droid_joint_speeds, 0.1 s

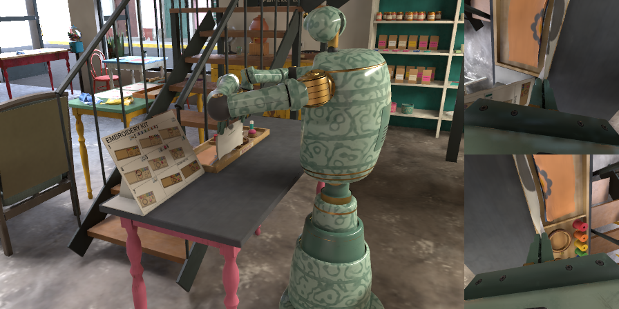R joints 81 31 -78 105 107 -115 20, 487 -113 1015, 20 0 -98, 98 0 20, 2. L joints 83 28 -80 104 107 -114 20, 486 97 1015, 20 0 -98, -98 0 -20, 2. Torso joints 370. Base. Camera -314 1550 1520, 43 -83 -35, -89 -45 -2

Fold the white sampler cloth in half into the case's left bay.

[-0.11, -0.16, 0.17, -0.52, -0.44, 0.23, -0.53, 0.98, -0.07, -0.20, 0.12, -0.57, -0.38, 0.17, -0.49, 1.00, 0.000, 0.000, 0.000, 0.00]
